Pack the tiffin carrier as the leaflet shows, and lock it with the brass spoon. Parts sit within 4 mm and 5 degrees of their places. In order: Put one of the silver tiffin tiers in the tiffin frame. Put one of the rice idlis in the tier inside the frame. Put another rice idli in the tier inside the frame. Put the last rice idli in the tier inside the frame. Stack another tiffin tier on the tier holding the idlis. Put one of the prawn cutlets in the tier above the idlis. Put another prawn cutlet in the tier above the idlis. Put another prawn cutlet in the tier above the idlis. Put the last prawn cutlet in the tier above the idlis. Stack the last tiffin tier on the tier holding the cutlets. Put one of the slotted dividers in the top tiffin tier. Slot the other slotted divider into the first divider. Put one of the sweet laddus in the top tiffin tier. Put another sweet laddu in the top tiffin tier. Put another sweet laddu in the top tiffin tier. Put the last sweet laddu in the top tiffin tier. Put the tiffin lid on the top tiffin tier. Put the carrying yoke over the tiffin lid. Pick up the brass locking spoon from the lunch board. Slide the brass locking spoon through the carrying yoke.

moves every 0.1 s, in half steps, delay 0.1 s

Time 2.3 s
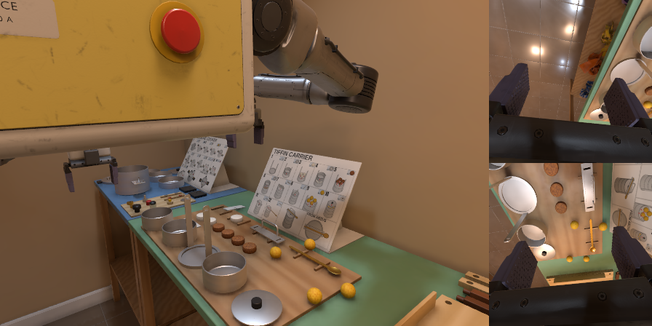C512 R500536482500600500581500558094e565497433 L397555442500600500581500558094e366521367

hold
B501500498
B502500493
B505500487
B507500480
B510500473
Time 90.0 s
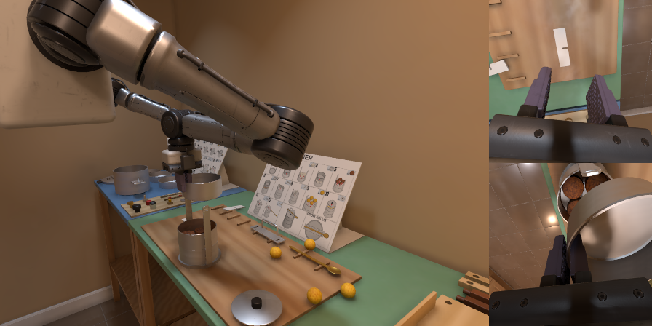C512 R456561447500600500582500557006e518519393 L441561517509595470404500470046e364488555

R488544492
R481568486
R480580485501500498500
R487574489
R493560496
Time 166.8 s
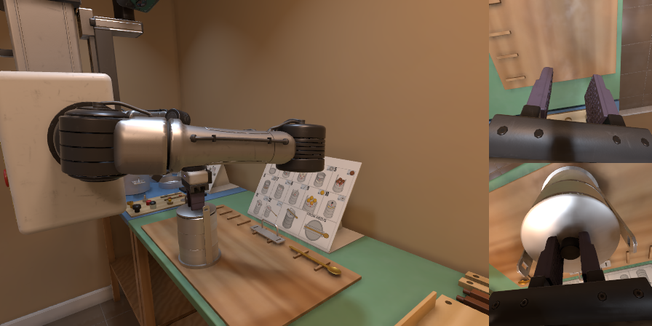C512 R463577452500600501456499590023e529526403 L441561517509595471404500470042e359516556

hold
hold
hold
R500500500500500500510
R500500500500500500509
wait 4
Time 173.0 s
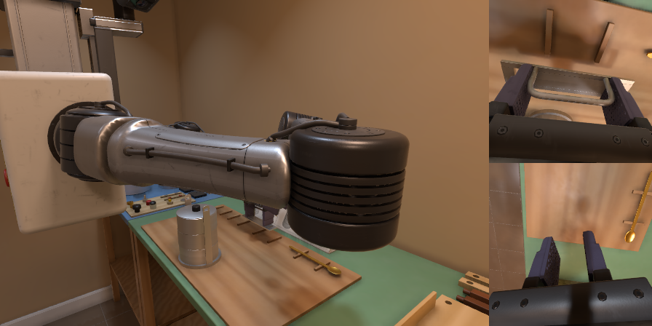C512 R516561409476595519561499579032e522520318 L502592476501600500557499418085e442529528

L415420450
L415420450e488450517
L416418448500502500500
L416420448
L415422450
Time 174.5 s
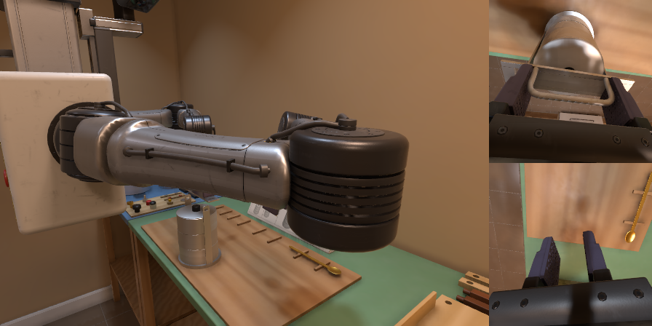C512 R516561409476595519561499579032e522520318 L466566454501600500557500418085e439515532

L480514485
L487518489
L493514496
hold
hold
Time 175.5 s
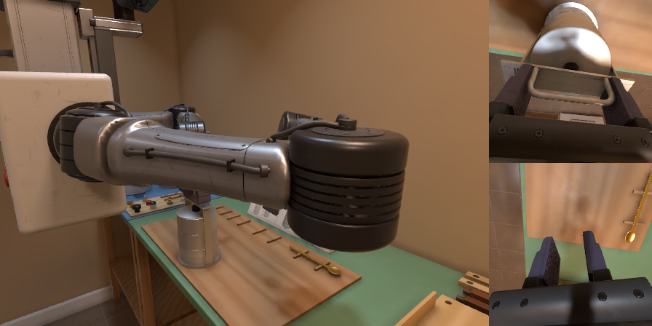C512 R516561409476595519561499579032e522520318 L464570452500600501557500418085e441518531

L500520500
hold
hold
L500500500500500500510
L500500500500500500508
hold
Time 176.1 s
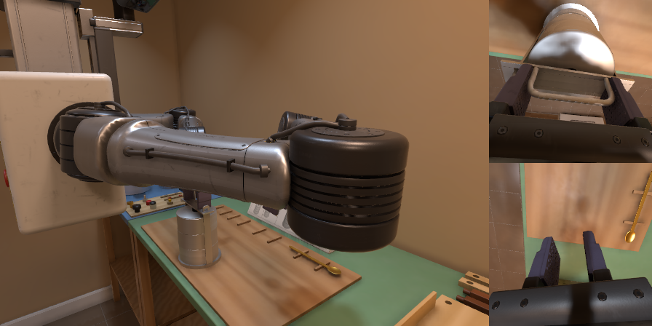C512 R516561409476595519561500579032e522520318 L464573452500600501557500418091e441519531

hold
hold
hold
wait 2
L500468500
L502436501500502500500
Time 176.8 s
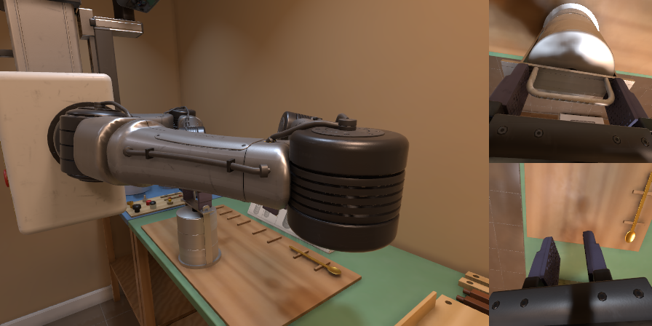C512 R516561408476595519561500579032e522520318 L464570452500600501557500418093e441518531

L503416505498510499500
L505418512497522501500
L511450525495544503500
L520488536492566504500
L523508541491578503500e468518530
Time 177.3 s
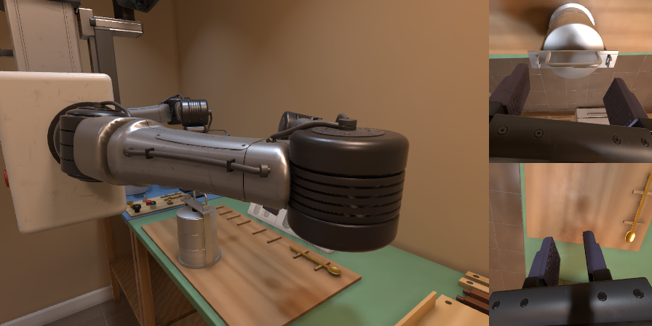C512 R516561409476595519561499579032e522520318 L467555459498600496520496402093e436510535

L523510541489580501500
L525510541488580498500
L525510541487580496500
L522510543487578496500
R504502501498502499493 L522510543487578494500
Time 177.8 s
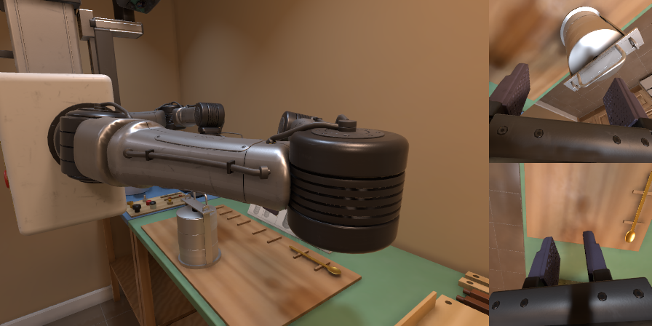C512 R516561409476595519561499579032e522520318 L473557469494599487455486412093e428517541

R524518512491504495500 L523508541488580492500
R547538523485508489500e524504543 L523510541486580491500
R568556536478514483500e532506563 L522508543484578491500
R583566541474518477500 L522508543485576489500
R591572544472518474500 L523510541483578486500
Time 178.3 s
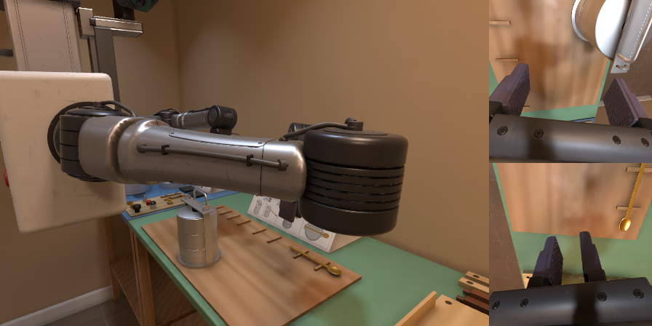C512 R530572415488599505569504572025e529522331 L479560480490597479407483468093e423523544

R591572544473518473500 L523508541483578486500e491516503
R589570543475520473500 L523508541484576484500e493512502
R585566542477518474500 L521508538482572484500e493514502
R569554534482514477500 L518508531485558487500e496514501
R547536523486510483500 L512504523490540491500e498510499
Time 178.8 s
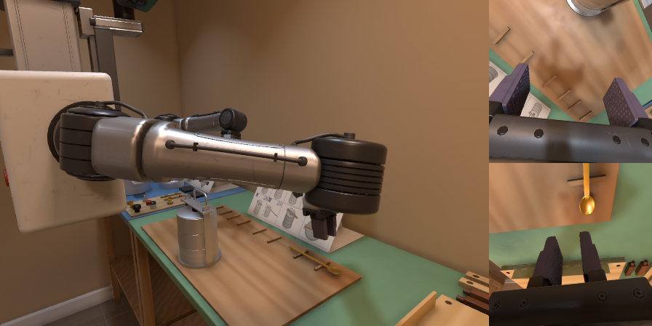C512 R552590426510598483580502560025e535528355 L485562491486595472406496534093e421527544

R526518510493506489500 L505502510495522494500e500502500
R510506503 L501502503499508497500
hold
hold
R498528506
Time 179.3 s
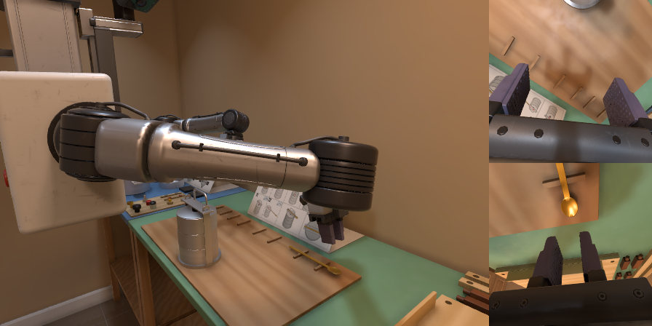C512 R556592428514597480582500557025e535529359 L486562492486595471410500544093e421528544

R494556511500498500500
R491572510
R493572510503498499500
R496562505
R497546501
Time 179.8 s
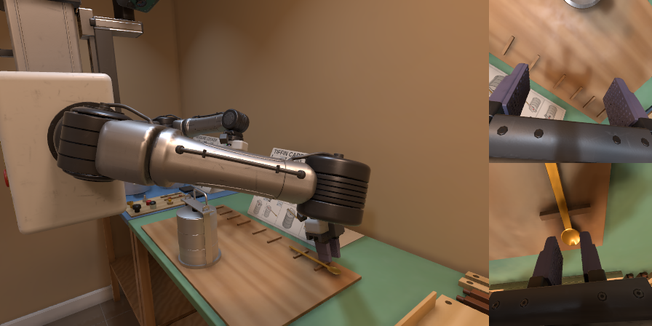C512 R554611430514597481581500558025e533538363 L485562492486595471410500544093e421528544

R500522500
R500506500
R500500500500500500475
hold
R500500500
hold
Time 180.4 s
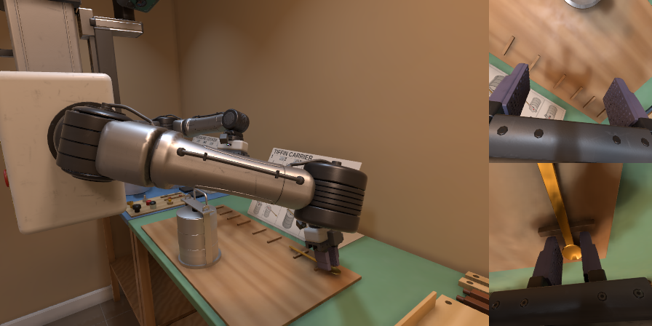C512 R554612430514597481581500559024e533539364 L486562492486595471410500543093e421528544

hold
hold
hold
hold
hold
R500502500e501492504
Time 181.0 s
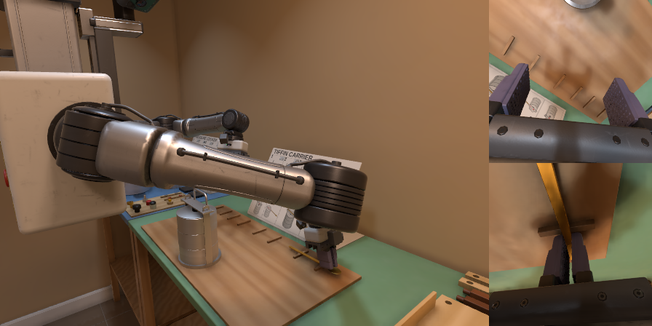C512 R554612430514597481581500559008e533539364 L486562492486595471410500543093e421528544

Re500488506 Le498494499
Re498490506 L500502500e498492499
Re496490505 Le498490499
Re496488507 Le498488499
Re495486509 Le496484499
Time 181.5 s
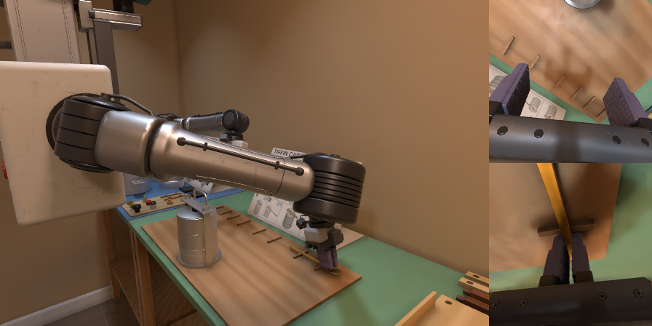C512 R554612430514597481581500558008e533536365 L486562492486595471410500543093e420525544

Re495484509 Le496482499
Re494482511 Le497482497
Re493482510 Le497482497
Re492480512 Le497478497
Re492480512 Le497478497
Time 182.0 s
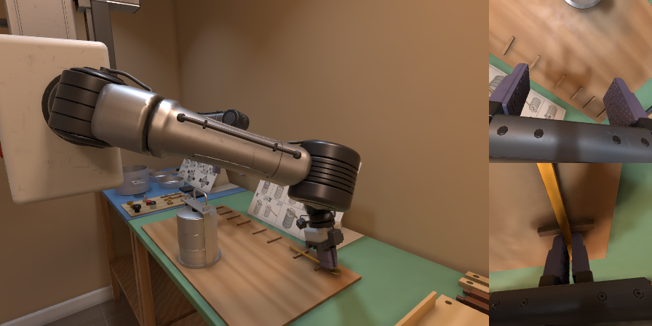C512 R554612430514597481581500558008e531531368 L486562492486595471410500543093e420520543

Re491482514 Le497480497
Re491482514 Le497480495
Re491482514 Le497478495
Re491484514 Le497478495
Re492486512 Le497482495
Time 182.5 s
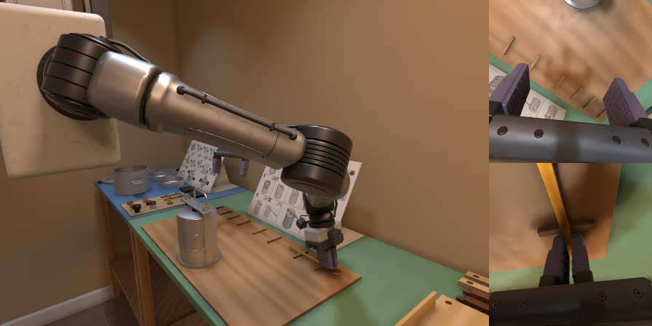C512 R554612430514597481581500558008e529526371 L486562492486595471410500544093e419514542

Re493488510 L500498500e499486497
Re494490506 Le499488497
R500500500
Re497496503 Le498494499
hold
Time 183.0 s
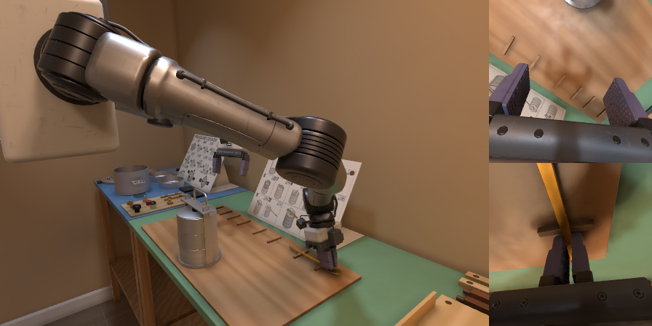C512 R554612430514597481581500559008e527523373 L486562492486595471410500543093e419512542

hold
hold
hold
R493472496
R480446490
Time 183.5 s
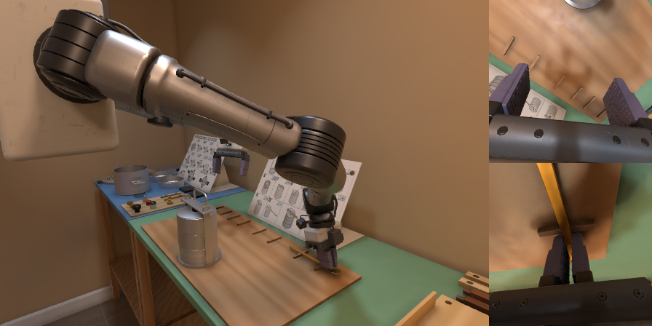C512 R553610430514597481581500559008e528522372 L485562492486595471410500543093e419511541

R453434475
R425440459
R409442450
R407442449499502502500e505470439
R408442452e502470446
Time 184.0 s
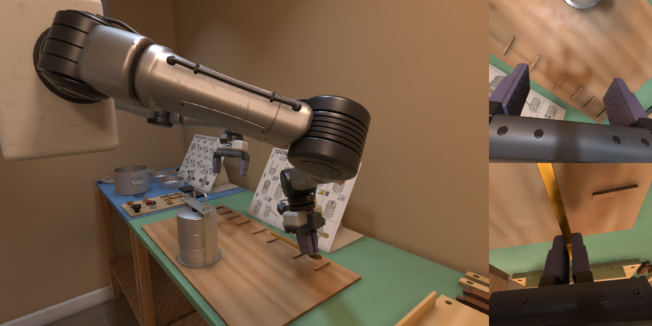C512 R532592418515597481581499558008e530513355 L486562492486595471410500543093e419511541

R406442451
R405444449497502501500
R407444449
R410444453499502502500
R413448456
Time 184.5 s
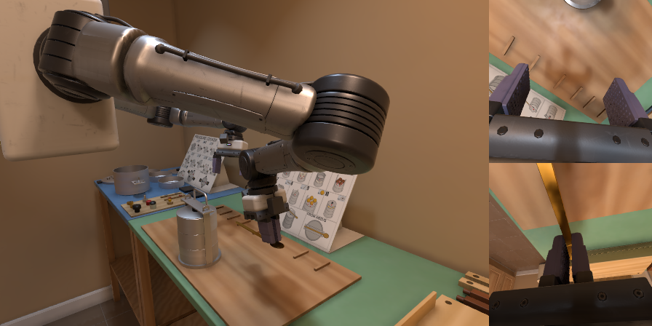C512 R507577405514597481582500557008e529509342 L486562492486595471410500543093e419511541

R430458463
R453472475
R476484488
hold
R500500500
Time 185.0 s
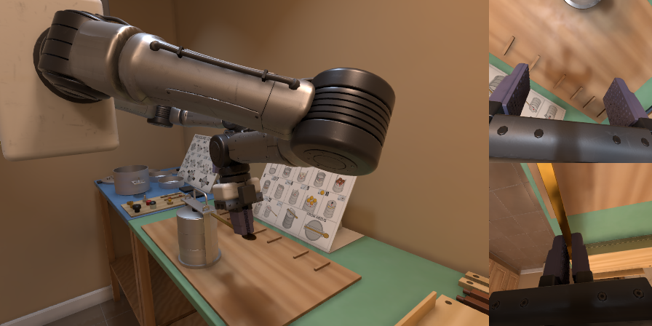C512 R498572401513597480582500557008e528508339 L486562492486595471410500543093e419511541

hold
R499500502
R495502509
R488504517e506504527
R484502522
R486500523
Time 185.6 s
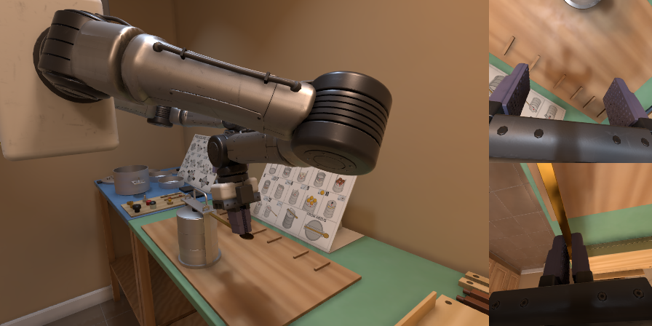C512 R496572404514597480582500557008e529509344 L486562492486595471410500543093e419511541

R487502521
R488502517
R486500517
R489500515
R492500512
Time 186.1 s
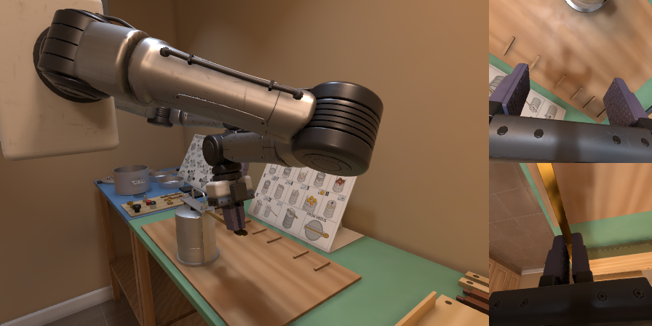C512 R493572408514597480582500557008e530512350 L486562492486595471410500543093e419511541

hold
hold
hold
R507500492
R513500479
R517498472
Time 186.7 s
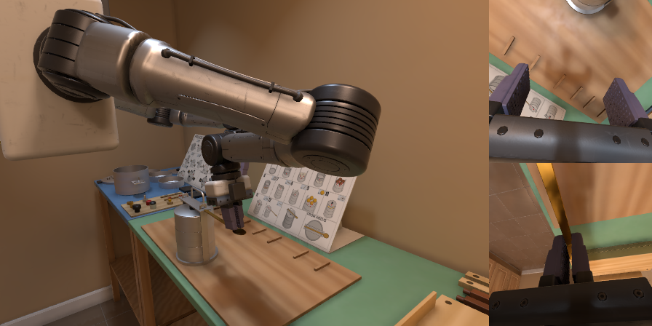C512 R493572408513597480582500557008e530511348 L486562492486595471410500543093e419511541

R517498472499502497500
R516498476
R516498478
R509498486
R504500495
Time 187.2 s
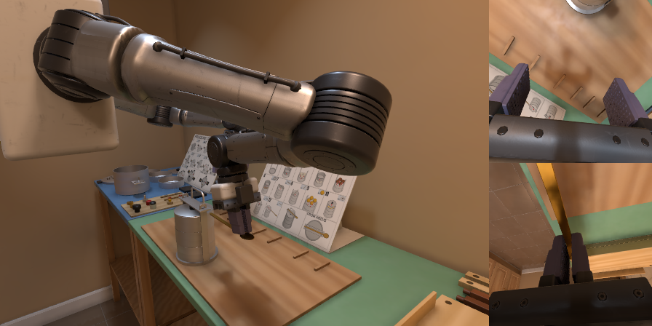C512 R498572401514597480583500556008e529508340 L486562492486595471410500543093e419511541

hold
hold
R495500509 L500500500
R488498517
R485498520
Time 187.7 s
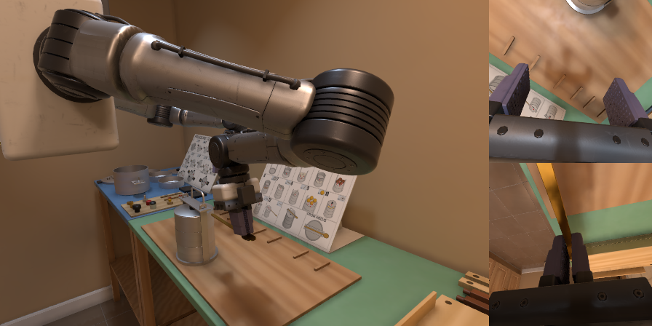C512 R497572403514597480583500556008e529509342 L486562492486595471410500543093e419511541

R485500520
R487500521
R486500523
R485500520
R486500519
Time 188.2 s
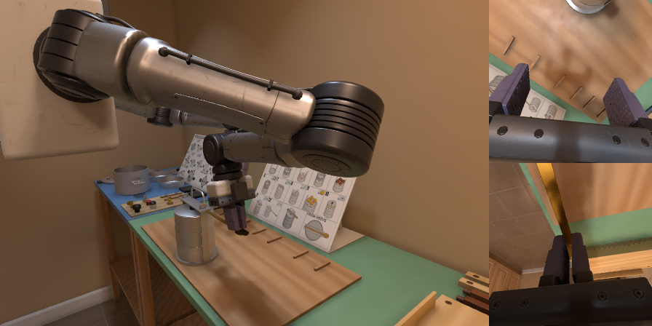C512 R493572408514597480583500556008e530512350 L486562492486595471410500543093e419511541

R489500515
R491500516
R490500518e505500525
R491500516
R493500510
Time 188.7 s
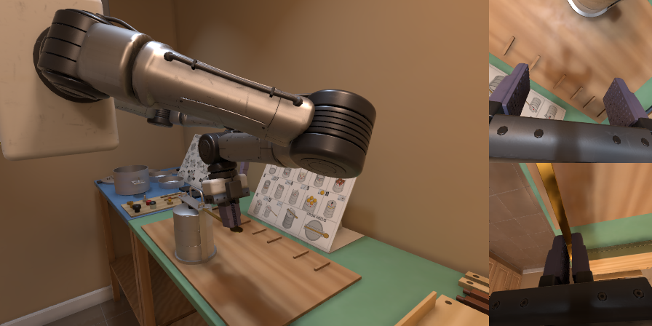C512 R490572412515597479583500556008e531513356 L486562492486595471410500543093e419511541

hold
hold
R499500502
L499500502
R502498501 L493500510
R502496501 L486500519
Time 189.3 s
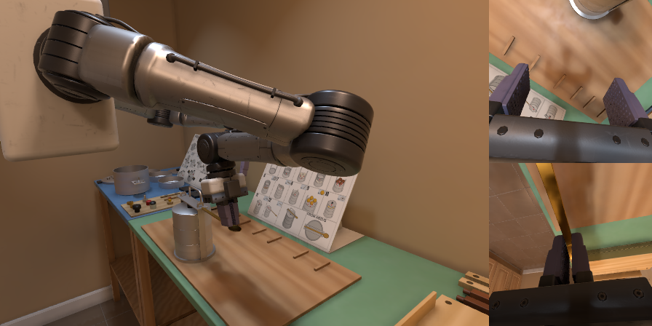C512 R490572412514597480583500556008e531514357 L485562493486595471410500543093e418511542

R499496504 L482500524
R496498507 L484500524
R494500511 L484500522
R494502511 L486500519
R496502507 L490500512
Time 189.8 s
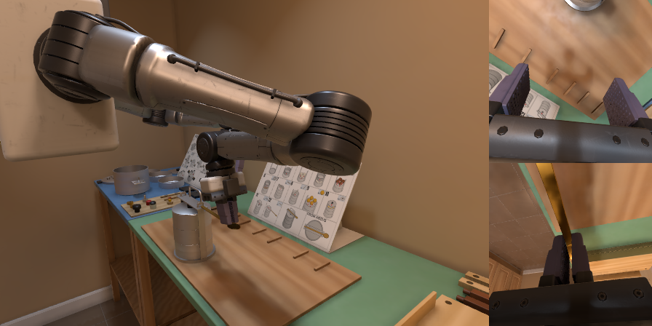C512 R489572415514597480583500556008e531514359 L481562499486595471410500543093e413511545

hold
hold
hold
R497500503
R493500508
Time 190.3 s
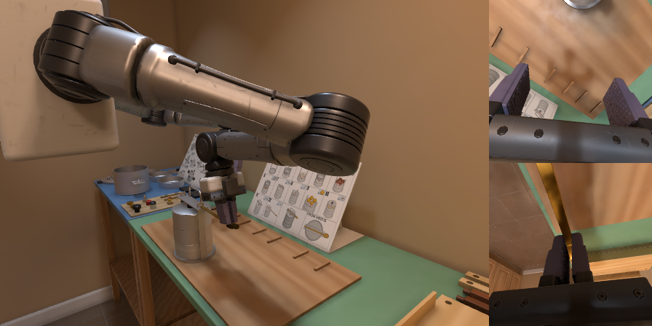C512 R489572415514597480583500556008e531515360 L480562499486595471410500543093e412511545

R493500510
R494500511
hold
hold
hold
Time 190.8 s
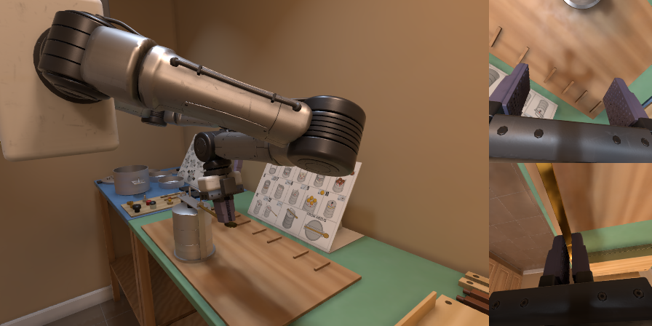C512 R487572417514597480583500556008e531515363 L480562499486595471410500543093e412511545

R485500520
R470500541
R463500551
R465500552
R464500554e491494581
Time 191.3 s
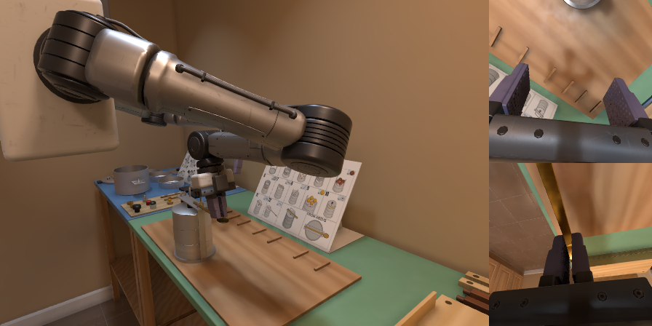C512 R479572428514597479583500556008e529519376 L480562499486595471410500543093e412511545

R464500554e493484582
R471500545e488494563
R475500534
R481500526
R485500520
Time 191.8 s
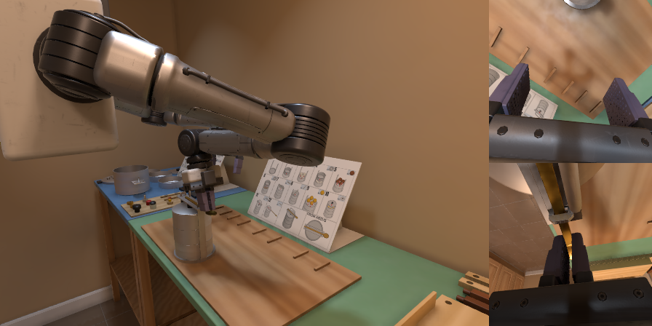C512 R473572438514597480583500556008e526518392 L480562499486595471410500543093e412511545

R490500512
hold
R500500500
hold
R500500500500500500510
R500500500500500500506
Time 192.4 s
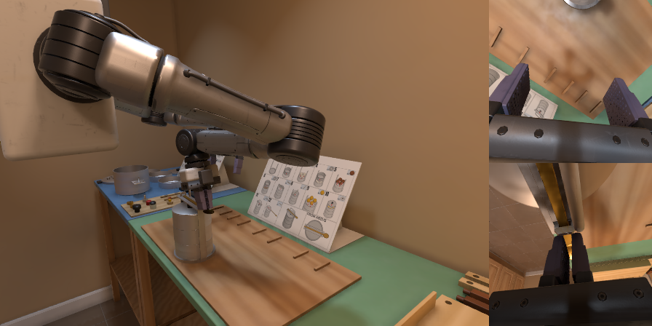C512 R472572440514597480583500556008e525519394 L480562499486595471410500543093e412511545

hold
hold
hold
hold
R515488480
R530480457
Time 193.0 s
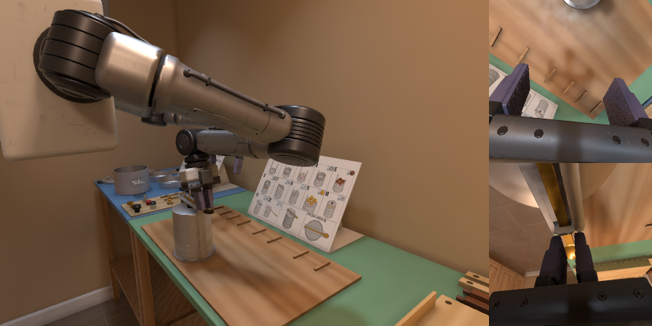C512 R472572439514597480583500556014e526518392 L480562499486595471410500543093e412511545

R545488439500498500500
R545502439
R526512464
R503518497
R491514514
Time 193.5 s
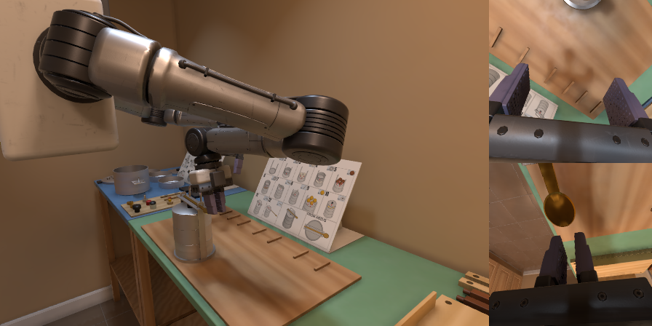C512 R481571427514597480582500557014e530516378 L480562499486595471410500543093e412511545

R489506515
R489500513
R489500515
R488500517
R489500515
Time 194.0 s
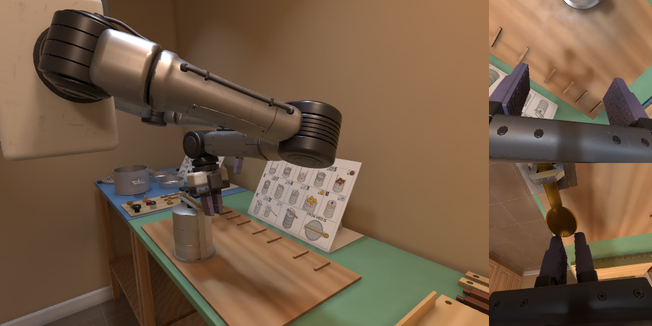C512 R478573431514597480582500557014e528517384 L480562499486595471410500543093e412511545

hold
R499500504
hold
R500500500
R501498496
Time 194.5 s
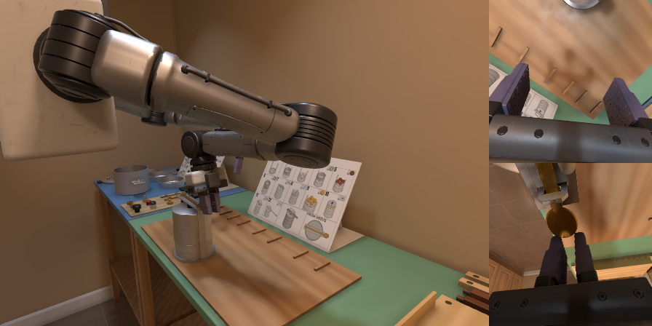C512 R477573433514597480582500557014e528518385 L480562499486595471410500543093e412511545

R511486485
R524470470501500503540
R541460463507494511540
R558460462515488519540
R577472464523482528540
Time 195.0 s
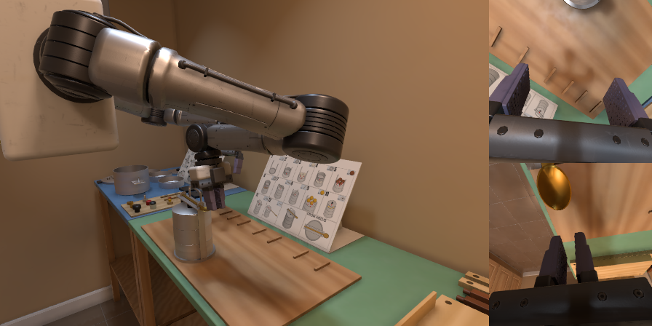C512 R483566427510598484580502560023e532510368 L480562499486595471410500543093e412511545

R589484465531476535533
R593490466537474535500
R587490469536474530500
R569492476531480522500
R547494484522486516500
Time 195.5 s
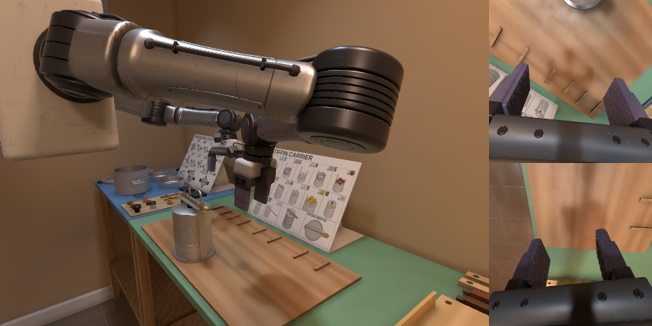C512 R506562417481597513565503576060e527501331 L480562499486595471410500543093e412511545

R524498491
R507500498504498501500
hold
R500500500
hold
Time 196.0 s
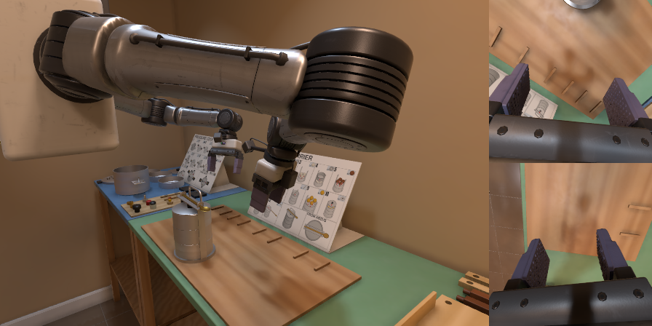C512 R511561416475595519561500579060e526500327 L480562499486595471410500543093e412511545

hold
hold
hold
hold
hold
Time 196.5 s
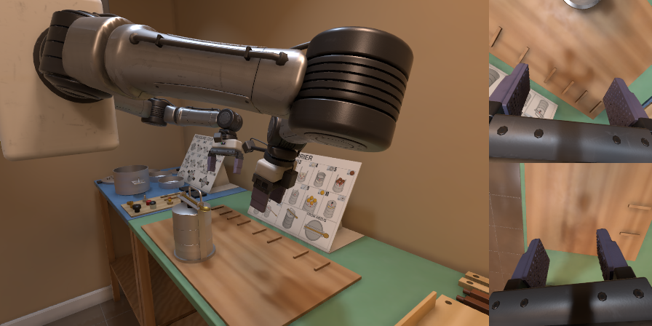C512 R511561416475595519561500579060e526500327 L480562499486595471410500543093e412511545

hold
hold
hold
hold
hold
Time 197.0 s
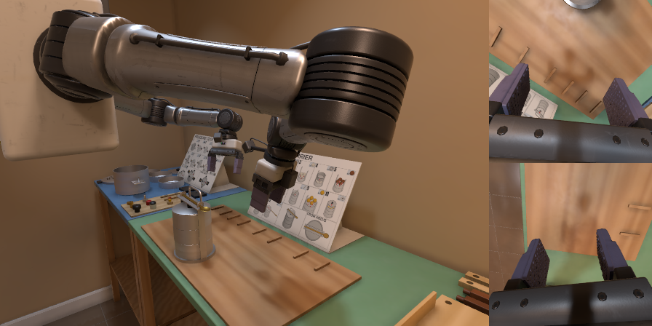C512 R511561416475595519561500579060e526500327 L480562499486595471410500543093e412511545

done
